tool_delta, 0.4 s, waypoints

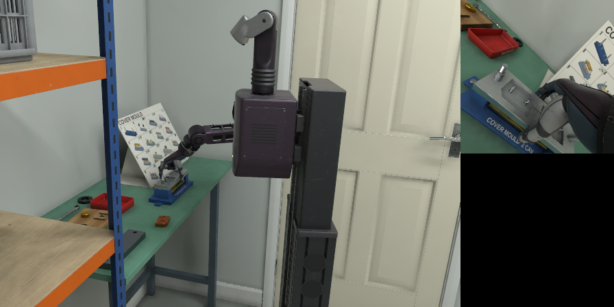R -206 598 1596, -1 100 -1, -96 0 27, 70, tips 13 -2 105, 20 81 106, 5 81 105, -8 34 56, -18 33 50. Base. Camera 663, 1 30 96, 100 -4 0

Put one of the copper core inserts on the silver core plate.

R501500440500500500501t500500500i500500500m500500500r500500500l500500500 B500500500
